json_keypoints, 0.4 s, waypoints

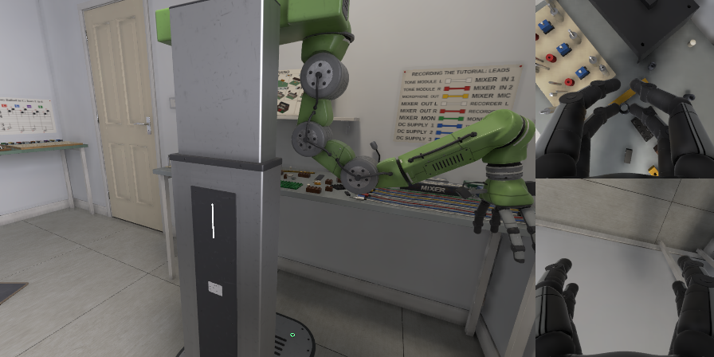R 64 -649 841, -1 -20 -98, 98 21 -5, 126, tips 18 -74 147, 18 74 147, -18 74 147, -18 -74 147. L 602 544 914, 33 38 -87, 76 -65 0, 10, tips 18 13 146, 18 -13 147, -18 -14 146, -18 14 147. Base. Camera -646 -374 1107, 88 41 -24, 43 -90 2
{"right": {"points": [64.7, -624.3, 958.5, -7.5, -664.1, 844.7, 135.1, -633.5, 837.3], "thumb": [18.4, -73.8, 146.7], "index": [18.4, 73.7, 146.7], "middle": [-18.4, 73.7, 146.7], "ring": [-18.4, -73.7, 146.7]}, "left": {"points": [562.5, 498.5, 1017.6, 613.2, 533.9, 913.7, 590.1, 553.8, 913.6], "thumb": [18.4, 13.5, 146.5], "index": [18.4, -13.0, 146.6], "middle": [-18.4, -13.7, 146.5], "ring": [-18.4, 13.8, 146.5]}, "base": [0.0, 0.0, 0.000]}

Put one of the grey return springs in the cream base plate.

{"right": {"points": [64.3, -624.0, 959.1, -7.8, -663.5, 845.2, 134.9, -632.9, 837.9], "index": [18.4, 73.6, 146.7], "middle": [-18.4, 73.6, 146.7], "ring": [-18.4, -73.6, 146.7]}, "left": {"points": [549.7, 512.2, 1012.9, 600.6, 547.5, 909.0, 577.2, 567.5, 908.9], "thumb": [18.4, 13.1, 146.3], "index": [18.4, -12.7, 146.4], "middle": [-18.4, -7.5, 144.5], "ring": [-18.4, 5.8, 144.5]}, "base": [0.7, 0.0, 0.000]}
